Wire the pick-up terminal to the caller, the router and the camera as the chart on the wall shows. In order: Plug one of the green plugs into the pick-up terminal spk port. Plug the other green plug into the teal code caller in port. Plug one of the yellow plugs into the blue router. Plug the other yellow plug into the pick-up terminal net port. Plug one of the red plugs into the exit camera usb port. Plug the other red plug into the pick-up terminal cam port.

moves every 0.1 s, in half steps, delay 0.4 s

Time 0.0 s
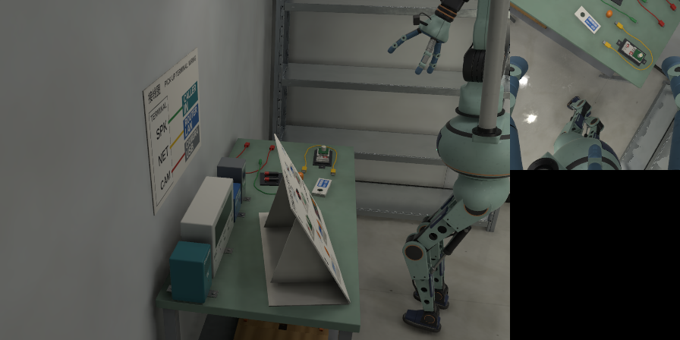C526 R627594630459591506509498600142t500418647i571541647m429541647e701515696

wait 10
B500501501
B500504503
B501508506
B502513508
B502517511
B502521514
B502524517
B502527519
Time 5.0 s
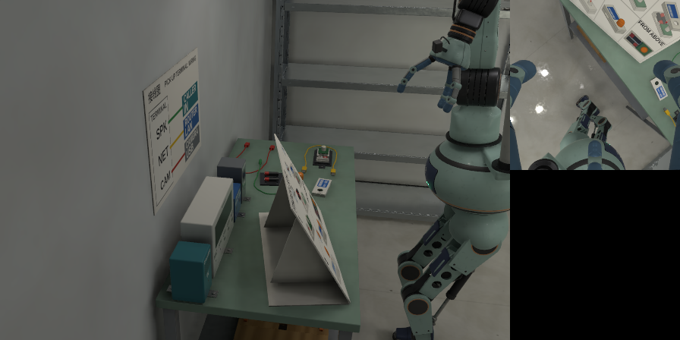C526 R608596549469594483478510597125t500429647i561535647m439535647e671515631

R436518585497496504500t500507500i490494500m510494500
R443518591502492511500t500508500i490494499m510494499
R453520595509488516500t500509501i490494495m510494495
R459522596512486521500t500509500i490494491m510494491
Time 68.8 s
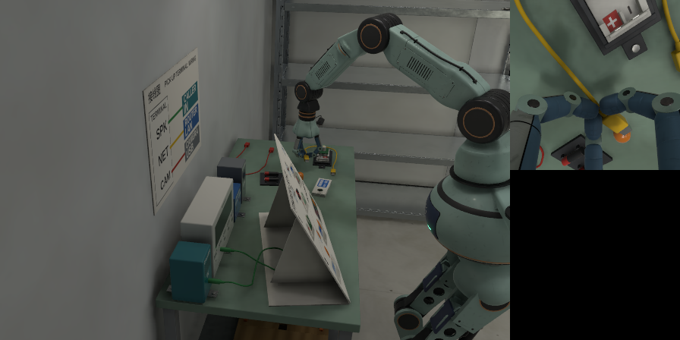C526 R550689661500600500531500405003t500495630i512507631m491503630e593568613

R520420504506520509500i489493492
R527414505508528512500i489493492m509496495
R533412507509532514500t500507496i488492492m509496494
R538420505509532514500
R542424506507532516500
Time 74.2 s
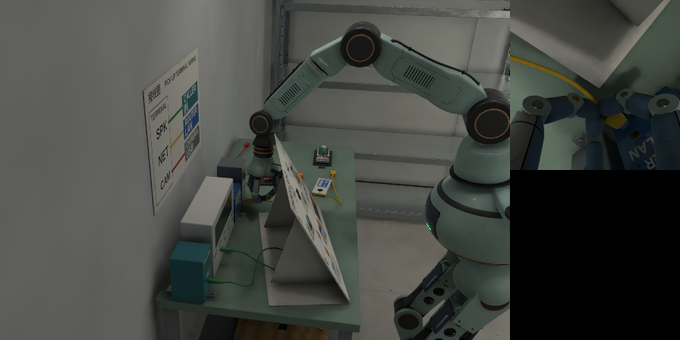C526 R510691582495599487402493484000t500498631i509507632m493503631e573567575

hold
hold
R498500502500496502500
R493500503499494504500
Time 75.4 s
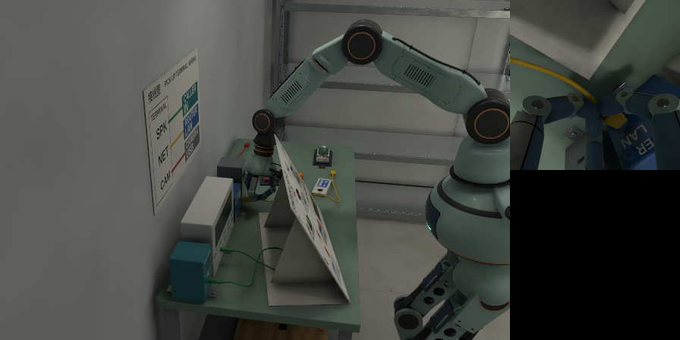C526 R507690582488598485402486486000t500497631i509507632m493503631e573567576

R485502501498516502500
R483500503498516502500t500513490
R481500504498516502500
R478500506500514502500
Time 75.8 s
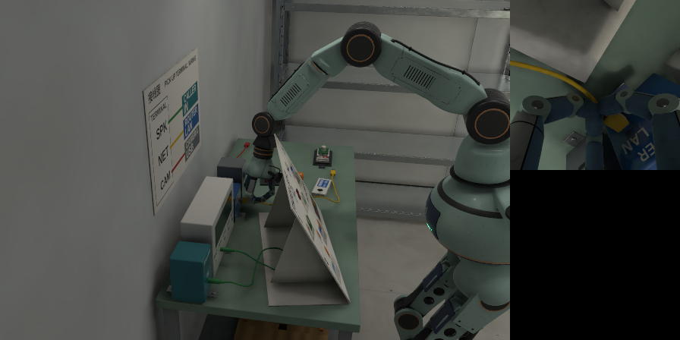C526 R505692581486598485401485494000t500497632i510506632m493503631e573569576

R476500506500510502500
R479500504
R476500506
R474500507
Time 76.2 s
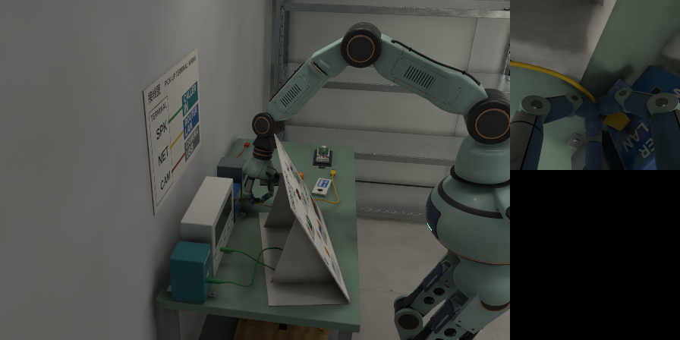C526 R504692581484597485401484506000t500496632i510505632m493502631e572569576

hold
hold
R485502505
R493502503
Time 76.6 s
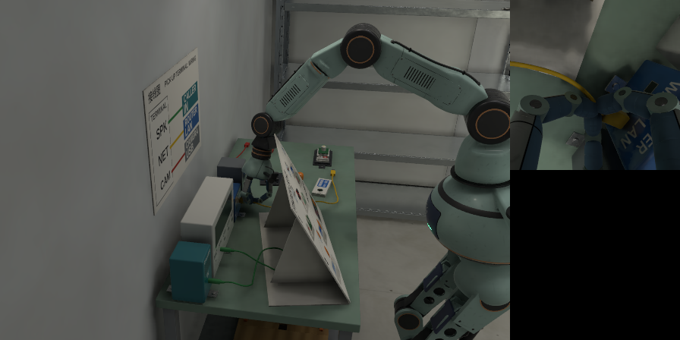C526 R503692582483597485402484508000t500495632i510504632m493501631e572570576

R504502501500502500500
R512502500t500514491
R510502500t500507494i488494490m509497491
Rt500492499i499499496m498502497
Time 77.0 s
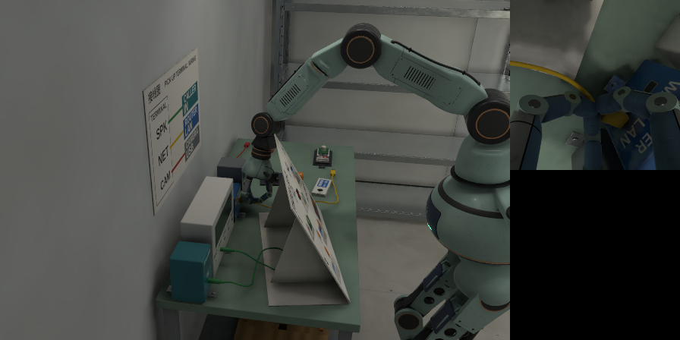C526 R503692581483597485402484508000t500495632i510504632m494501631e572569576

Rt500483502i506503499m490506500
Rt500481503i507504500m489507502
Rt500484502i506503501
Rt500490500
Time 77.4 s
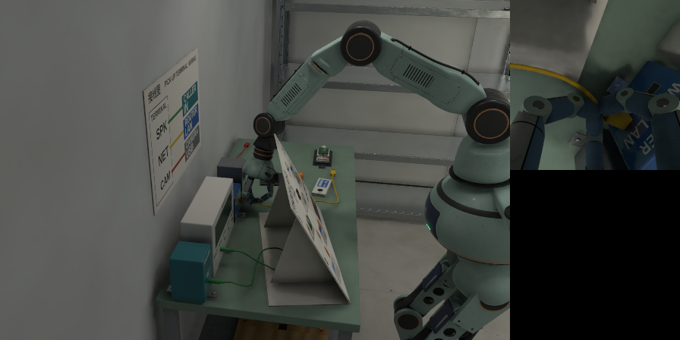C526 R504692581482597485402483509000t500497631i511507632m494503631e573568576

Rt500496500i501500501
Rt500502500
Rt500504500i499500500
hold
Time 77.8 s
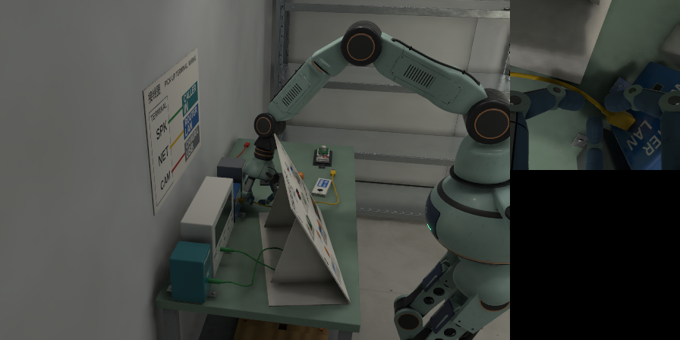C526 R505692581483597485402484509026t500477633i518510632m483509632e573568576

hold
Rt500501500
R500494500500500498500
R498474502501500496500
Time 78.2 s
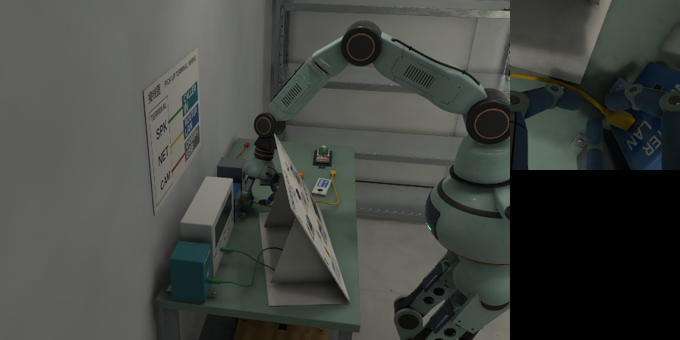C526 R505692581483597485402484509025t500479633i517510633m483510633e573568576

R500458512499502494500
R512456543498510487500
R526464574499516484500
R539470593501524486500
R549476593504530491500
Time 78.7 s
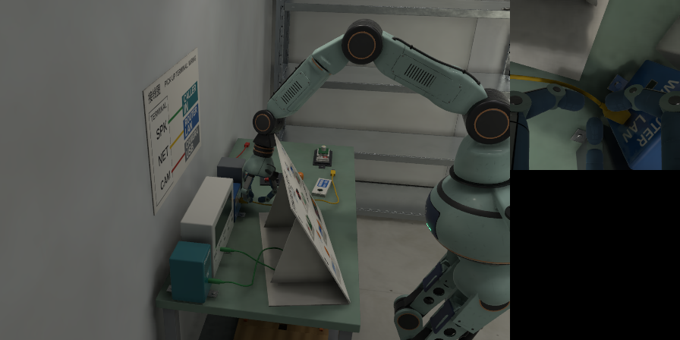C526 R505687582485598485401487509024t500480633i517510633m483510633e574565576

R558478589507532495500
R565476584508534500500t500497500i503501500m497502500
R572474577510536502500
R576472568512536502500
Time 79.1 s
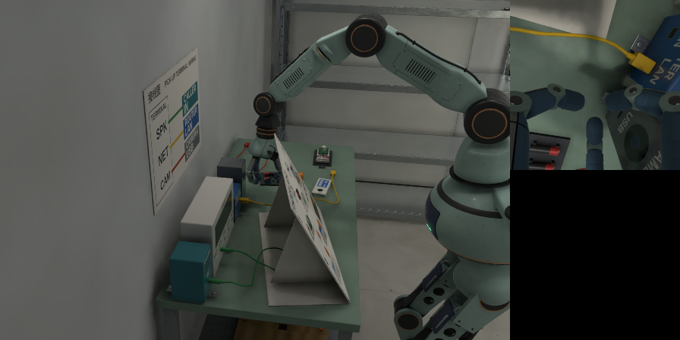C526 R513681601492599488404496526024t500480633i517510633m483510633e579562583

R580474559511536504500
R585476553511536504500
R584480549507536504500
R583486545504538501500
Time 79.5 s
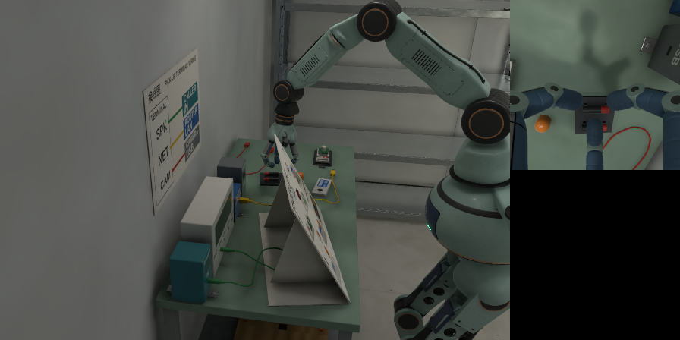C526 R528675618489599497414492550030t500477633i520511633m480511633e588552588

R580492540500538498500
R576498537499538496500
R573506533495536493500
R570514528494536491500
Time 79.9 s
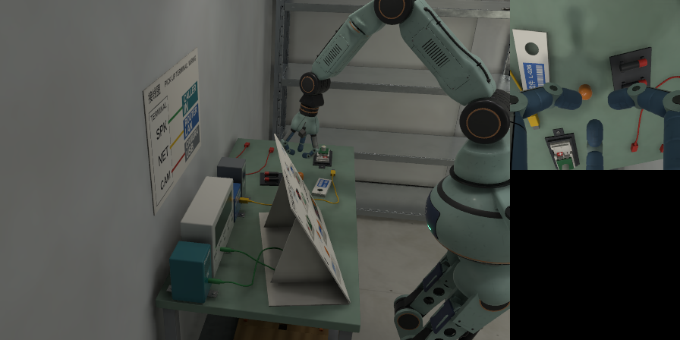C526 R546671629486599506432486572030t500477633i520511633m480511633e599542590

R564524525492534488500
R555534523492530488500
R538540516494520491500
R521540506497512493500
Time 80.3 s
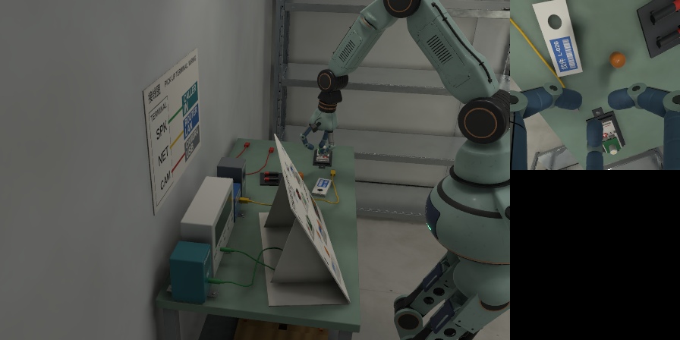C526 R563672637492600506454491588030t500477633i520511633m480511633e604540595

R508524502
R502506500500502498500
hold
hold
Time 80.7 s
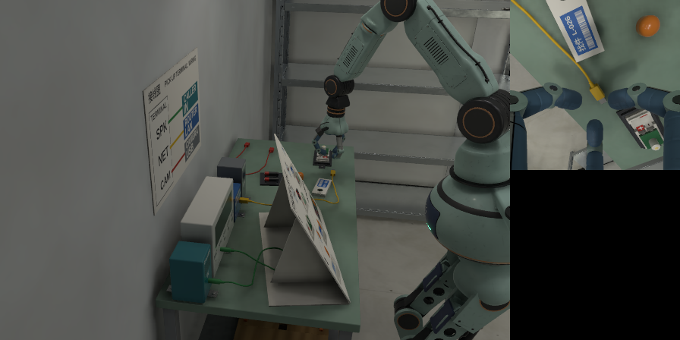C526 R572680640500600502469498595030t500477633i520511633m480511633e603545601

R504520503
R509540504
R515556505500498502500
R515562507
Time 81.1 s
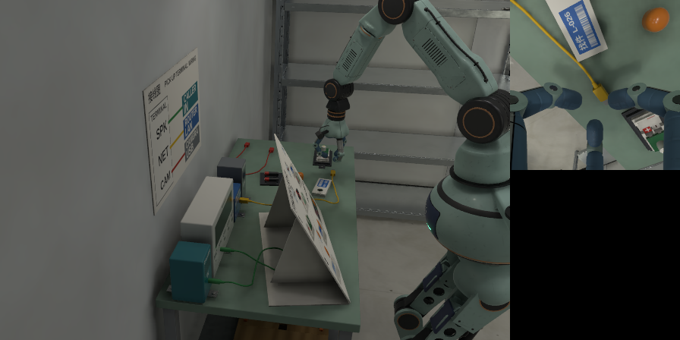C526 R572680640501600502470498595030t500477633i520511633m480511633e603546601

R511558504
R506548503
R504536501
R502524500
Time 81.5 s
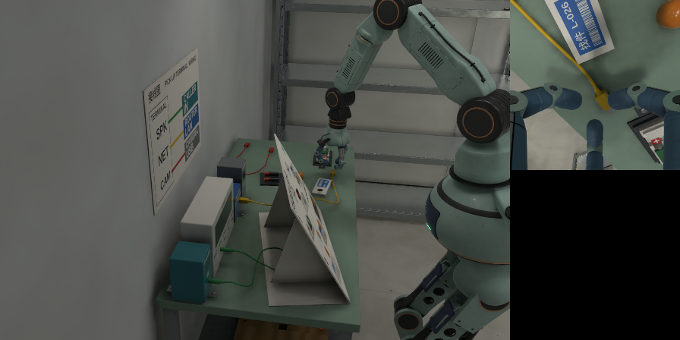C526 R575692641500600502469498595030t500477633i520511633m480511633e600553606

R500512500
hold
hold
hold
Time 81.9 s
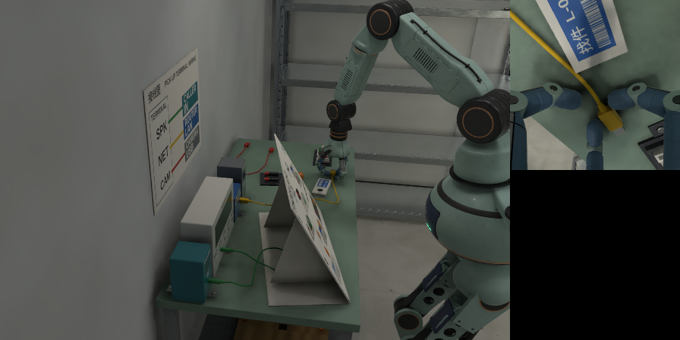C526 R576700641500600502469498595030t500477633i520511633m480511633e598559610

R498502500
Rt500506500i495498500m504498500
R498500500
Ri495497500m504498500
Rt500503500i495497500m504498500
Rt500503500i495497500m504498500
Rt500503500i495497500m504497500
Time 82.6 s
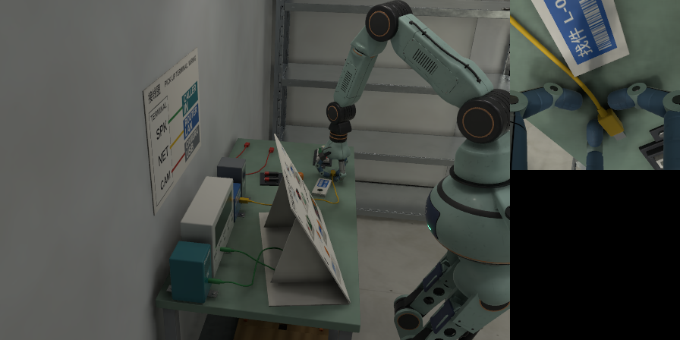C526 R575700641500600502469498595026t500480632i518511633m481511633e598559610

Rt500504500i499500500m501500500
Rt500504500
R500502500t500504500m500501499
Rt500504500
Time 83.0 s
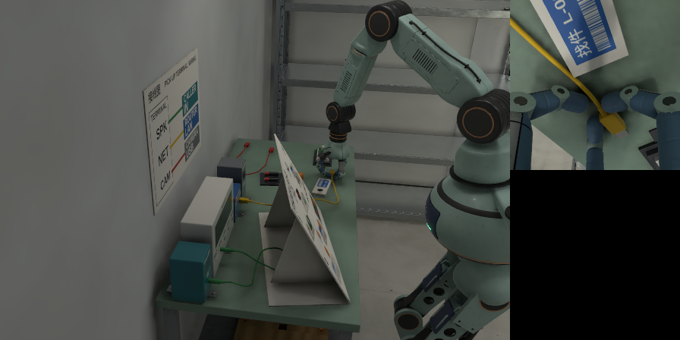C526 R575700641500600502469498595016t500485632i513507633m485508633e598559610

Rt500504500
Rt500504500
Rt500505500
Rt500505500
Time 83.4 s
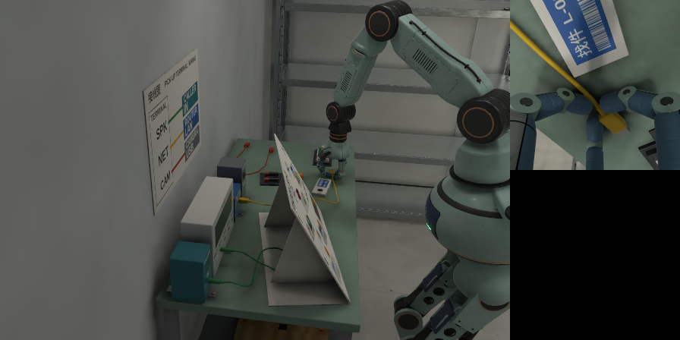C526 R575700641500600502469498595012t500489632i513507633m485508633e598559610

Rt500505500
Rt500505500
Rt500503498i495496497m505497498
Rt500506495i491493494m509495495
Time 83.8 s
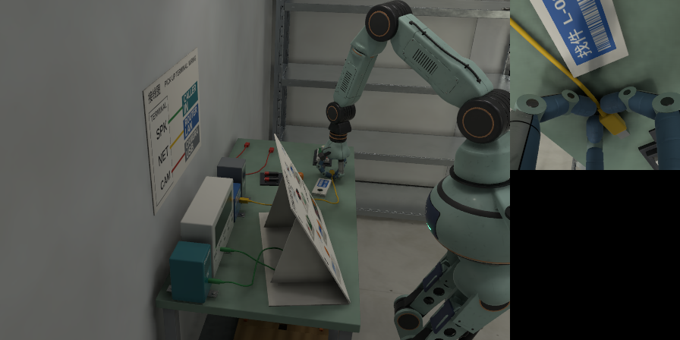C526 R575700641500600502469498595010t500494633i513508633m485509633e598559610

R500500502t500508493i487491491m512493492
R500494500t500506495i490492493m508496495
R500488500t500505497i492493495m505498498
R500476500
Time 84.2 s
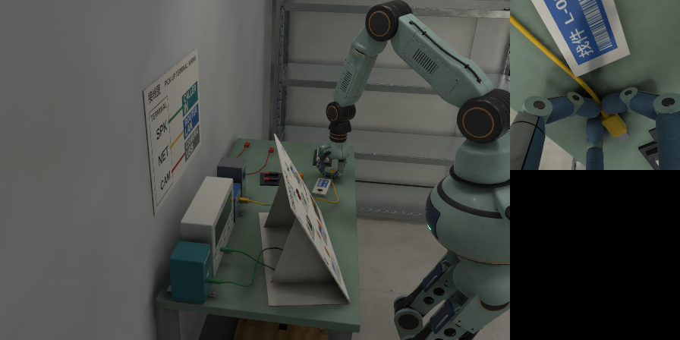C526 R575700641500600502469498595006t500497633i512509633m486507632e598559610

R500466500t500505496
R500456500t500506496m505498497
R500454500
R500470500
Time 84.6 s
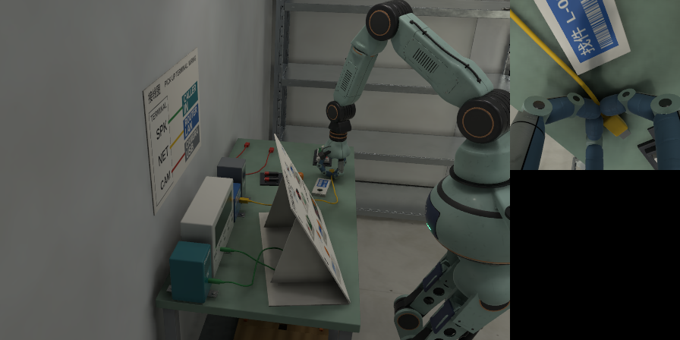C526 R575698641500600502469498595002t500498632i510508633m490505630e599557609

hold
R500500500i491493494
hold
R498494498t500507495i490492493m506497496
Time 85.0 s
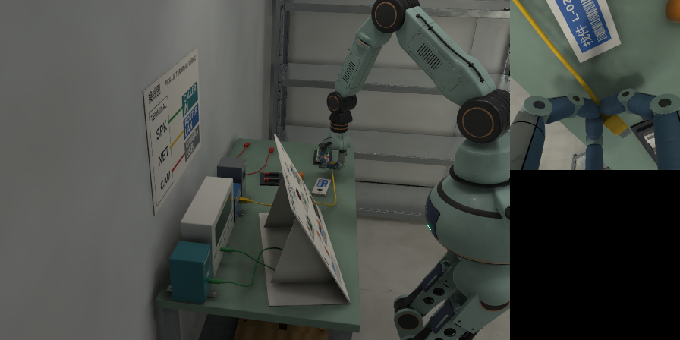C526 R575689641499600502469498595002t500498633i510508633m490505631e601551606

R489470494500496500500t500509493i487490490m509495494
R478444489500490500500i487490489m510495493
R458436477498482502500t500510492
R435438467497476506500
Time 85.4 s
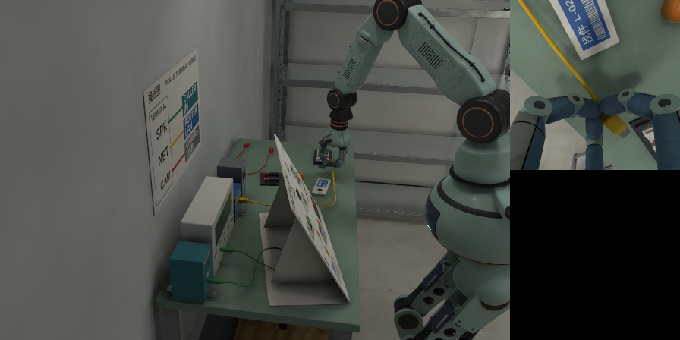C526 R575689641500600502469498595001t500498633i510508633m490505631e602551605

R421446458495472505500
R416458453493472505500i486490489m511495492
R410466448491472506500t500512491i485489487m512494490
R411474446488474508500t500513490i483488486m514493489
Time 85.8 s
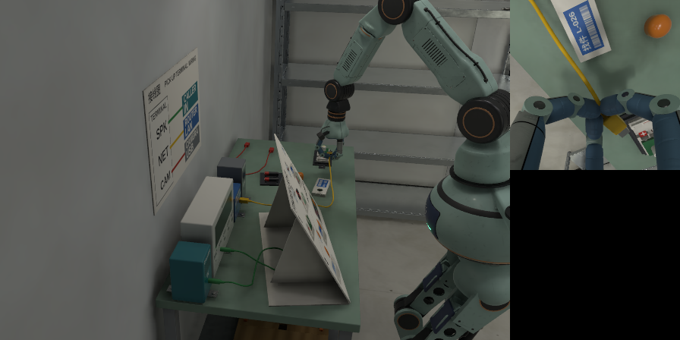C526 R568678638498600501460498592001t500498632i510508633m491505631e603544598

R412484442486476507500t500513489i483487484m514492488
R412490440483478505500
R413496434479478502500t500512490i483486485m514492488
R418502431476480499500
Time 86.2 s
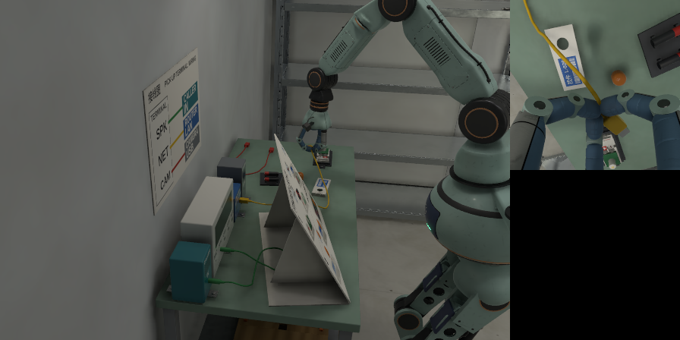C526 R549669627495600495442501581000t500499632i509509633m491505631e598543591

R423512424473482495500
R430518419471482490500
R439520415472480488500
R448520410473478491500
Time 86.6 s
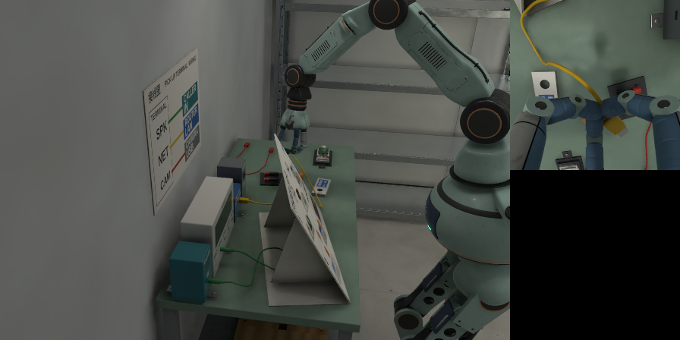C526 R531667613495598481429510570000t500500632i509509632m492504631e589551589

R455518406480472496500
R464514403489466502500
R470510402497464506500t500511491i485487487m512494489
R474506405504466509500t500509494i487489490m509496492
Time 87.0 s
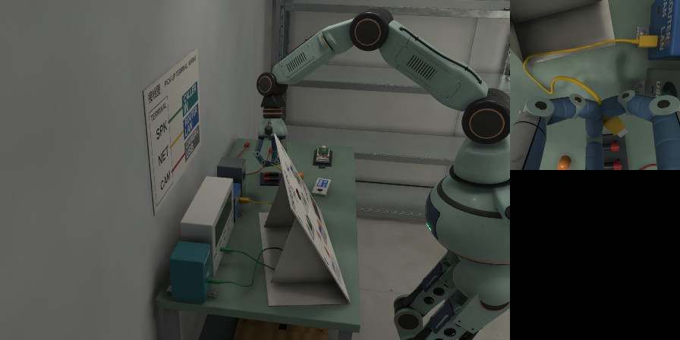C526 R517670594507592462421529555000t500500632i509509632m492504631e577567587

R476506406512470513500
R476510404517476516500
R484528424517478520500t500509493i487488489
R493544452510476522500
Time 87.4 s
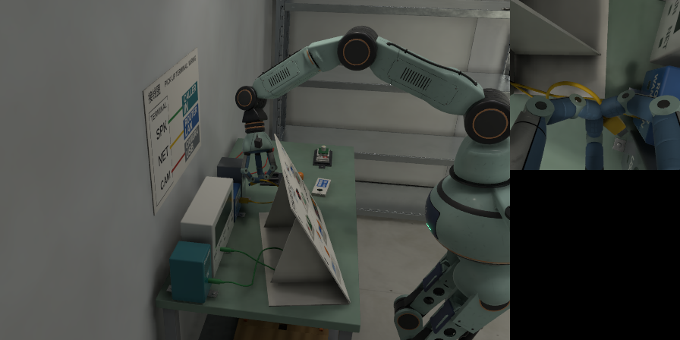C526 R509673573516590459410530531000t500500632i509509632m492504631e571572576

R499548473506476522500t500510492i486488488m510495490
R501544484502478519500t500511491i484487487m512494489
R502536488501482515500t500512490i483486485m513493487
R504530493502484513500t500509493i487488489m509495491
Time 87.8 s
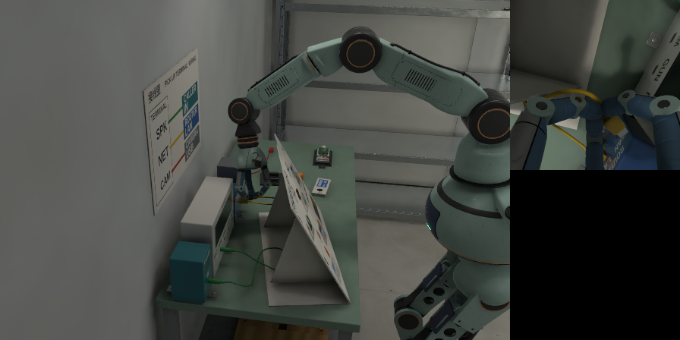C526 R505678555511595472402516515000t500500632i509509633m492504632e570569564

R501522496500488510500
R500516498501490506500
hold
R500502498
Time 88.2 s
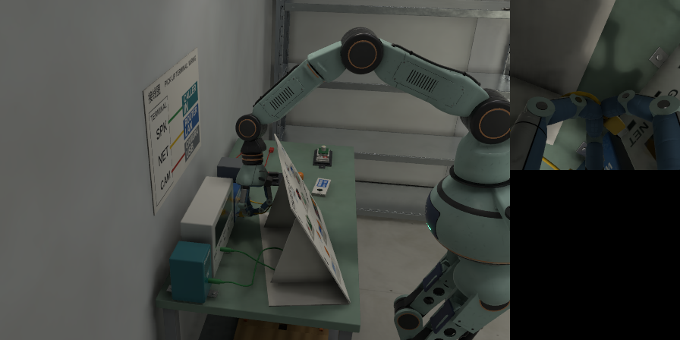C526 R505687552503597475400503500000t500500632i509509633m492504632e570570562

hold
hold
R498502502503496507500
R496504501506492513500
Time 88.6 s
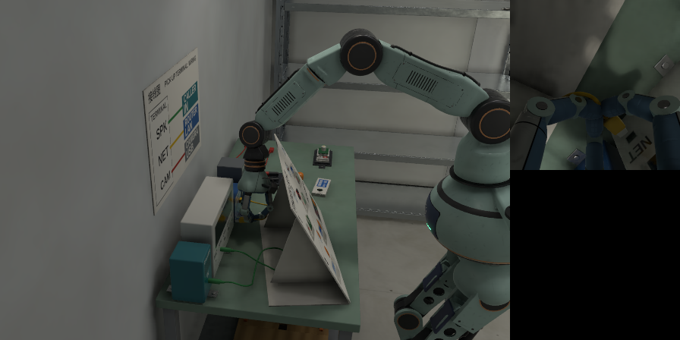C526 R505690551501597476400499494000t500500632i509509633m492504632e569570562

R494502501504494511500
R492500500
R491500502
R493500503
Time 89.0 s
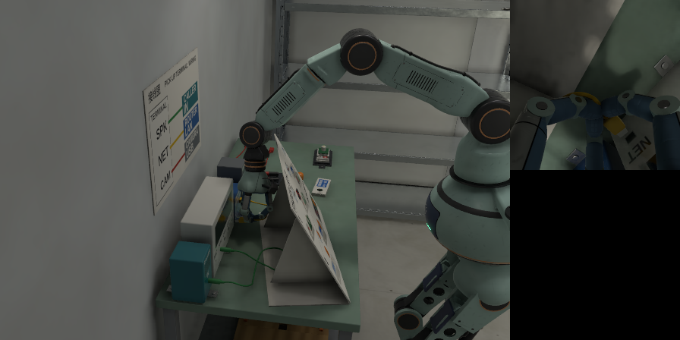C526 R505690551498597477400496491000t500500632i509509633m492504632e570569562

R493502503
R493504503504500501500
R493508505509502504500
R490508508517504507500t500510492i486488488m510495490
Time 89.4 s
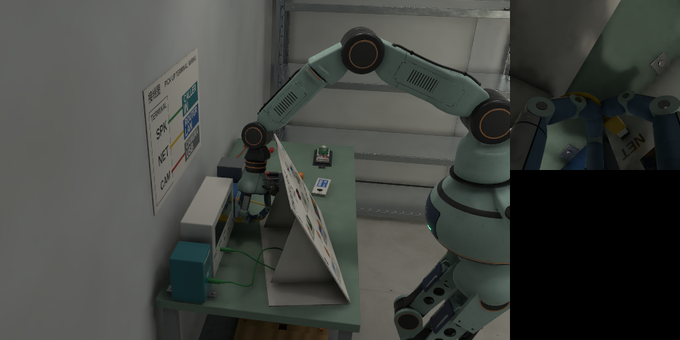C526 R503690552495597478401493490000t500500632i509509633m492504632e570570562

R488506508521506508500t500511491i484487487m512494489
R487504506519510508500t500513490i483486485m513493487
R483500505511512506500i482486484m514493486
R483500503505512507500t500514489
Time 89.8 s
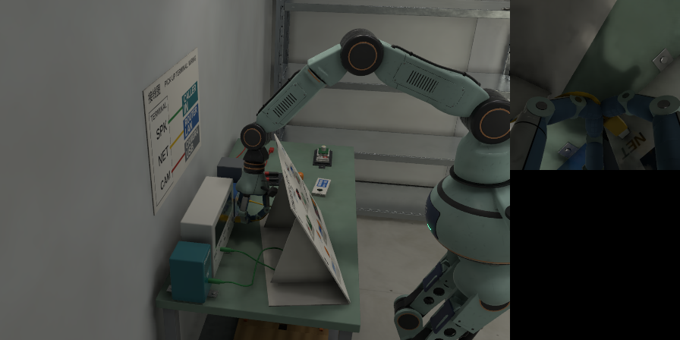C526 R502691553493598483401492490000t500500632i509509633m492503632e570570560

R481498504501512506500
R478498506499512506500
R476498506501510506500
R475498505501510506500
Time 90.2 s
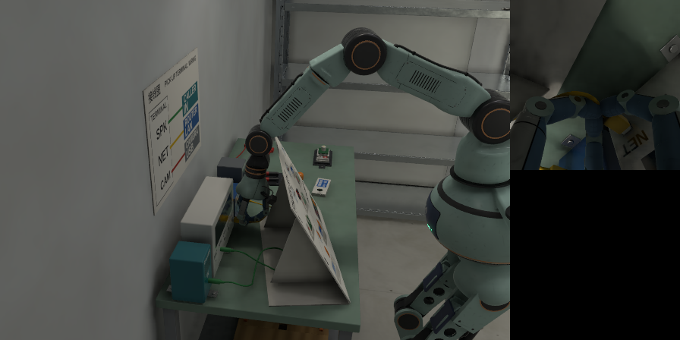C526 R501692553488599494401488495000t500499632i509508633m492503632e570569557

R472498507
R476500508
hold
hold
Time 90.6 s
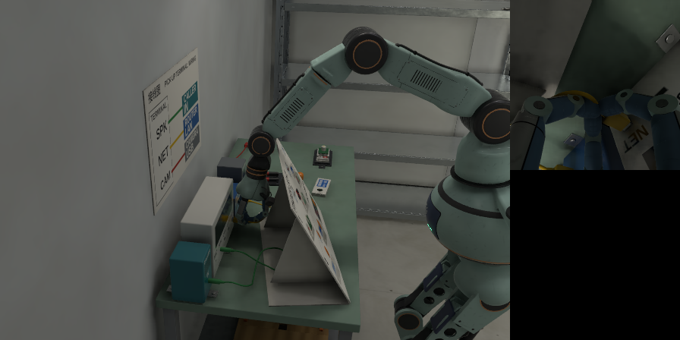C526 R500692554484599495401484503000t500498632i509507633m493502632e570568557

R485500505
R493500503
R504500503
R512500500t500515490m514495487
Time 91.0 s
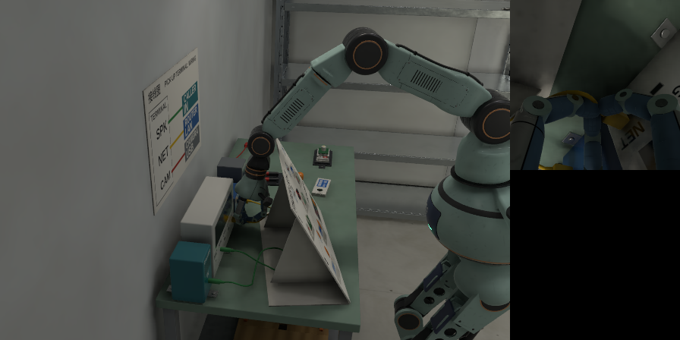C526 R499692554483598495401484504000t500497632i509506633m493501632e570569557

R512500500t500507493i488490489m508497491
R508500502t500492499i499496496m498502497
Rt500481500i507501499m491506500
Rt500480501i508501500m491507501
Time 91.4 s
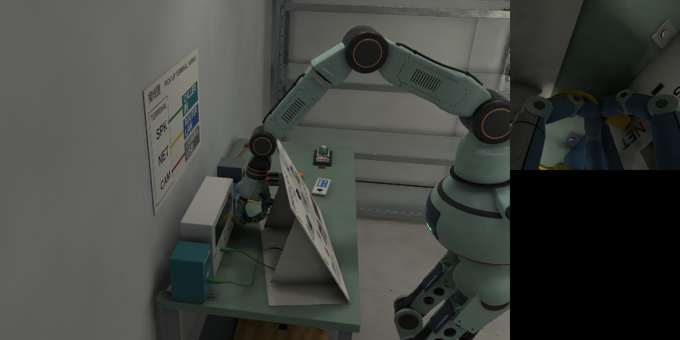C526 R500692554482598495402482504000t500499632i509508633m493503632e571567557

Rt500482502i507502499
Rt500487502i504501500
Rt500490502i501501500
hold
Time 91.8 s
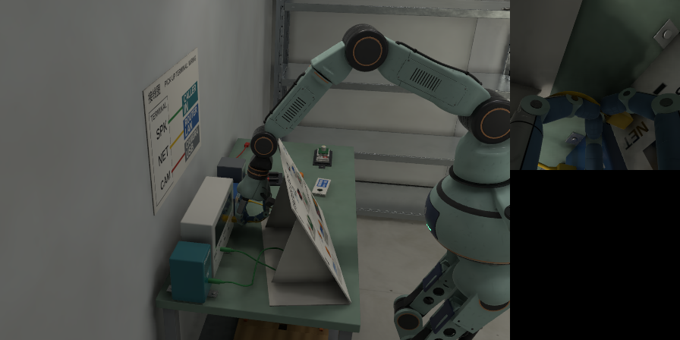C526 R501692554482598495402483505010t500490631i513509632m488506631e571566557

hold
Rt500498501
Rt500501501
Rt500502501
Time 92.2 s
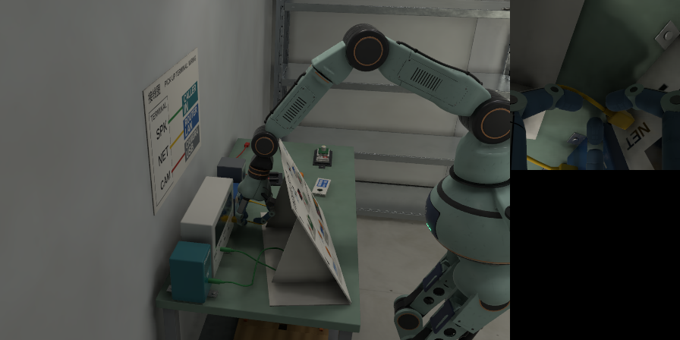C526 R501692554482598495402483505027t500476632i518510632m483510632e571566557

R500496498t500500501i502501500m497501500
R498474489500504500500
R498448479498506498500t500500499
R497428463496510497500t500501499
R498420449496516497500t500502499
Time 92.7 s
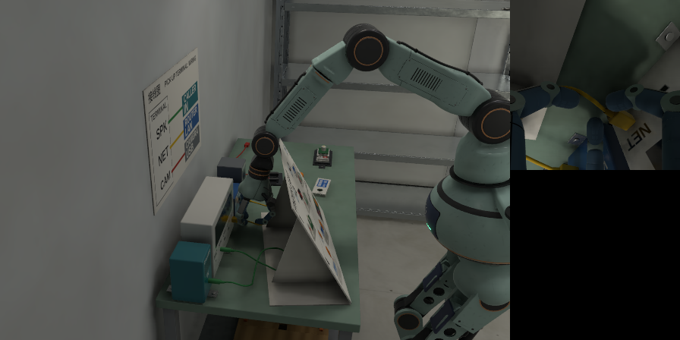C526 R501692554483598495402483505028t500475633i518510632m483510632e571566557

R499412443496518497500
R499412443496518497500t500502500
R497412440496520497500t500501500
R495414442496522497500
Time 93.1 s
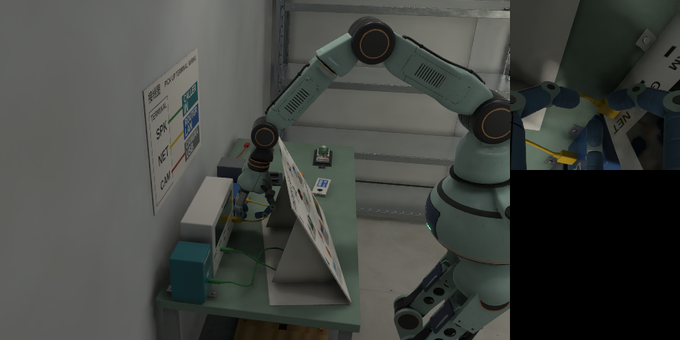C526 R501680548484598495402484511031t500475633i520511632m480511632e576558553

R495412442496522499500
R496414446496522499500
R496412448496524499500
R491408451496526501500
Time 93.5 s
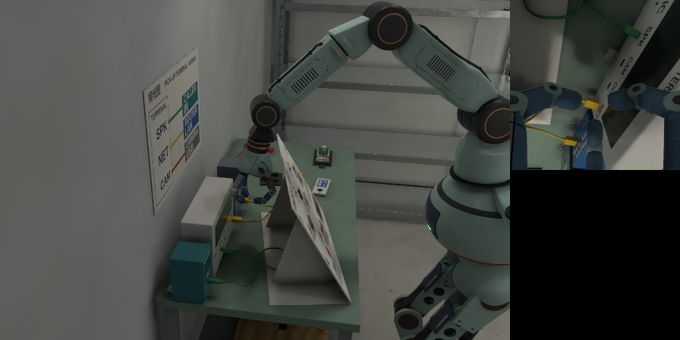C526 R501661535484599495404486526030t500477633i520511632m480511632e582549547

R490406459497528504500
R487406471496530507500
R482416500495532513500
R479434533497530516500
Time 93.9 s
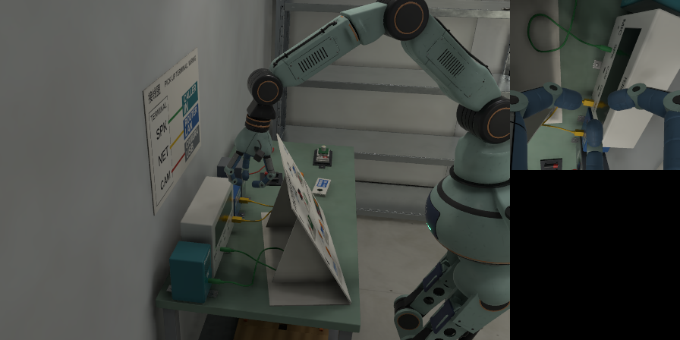C526 R499641523483599496411487543030t500477633i520511632m480511632e588544543

R477466567500522518500
R476496589502514521500
R479516598502508519500
R483526599503504517500
